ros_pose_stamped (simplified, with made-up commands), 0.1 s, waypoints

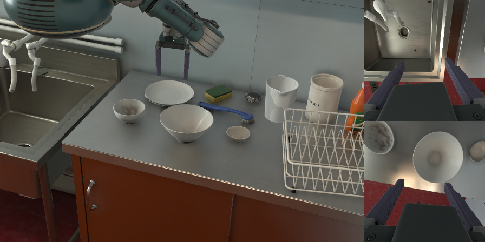R 242 -251 266, 0 0 -100, 0 -100 0, 80. L 397 295 322, 0 0 -100, 0 -100 0, 80. Camera -1194 -598 1031, 82 18 -54, 23 -97 3
right_pose: {position: {x: 0.2424, y: -0.2508, z: 0.2658}, orientation: {x: 1.000, y: 0.000, z: 0.000, w: 0.000}}
right_gripper: {position: 0.0800}
left_pose: {position: {x: 0.3971, y: 0.2952, z: 0.3218}, orientation: {x: 1.000, y: 0.000, z: 0.000, w: 0.000}}
left_gripper: {position: 0.0800}

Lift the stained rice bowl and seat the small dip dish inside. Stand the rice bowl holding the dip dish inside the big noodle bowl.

idle: true
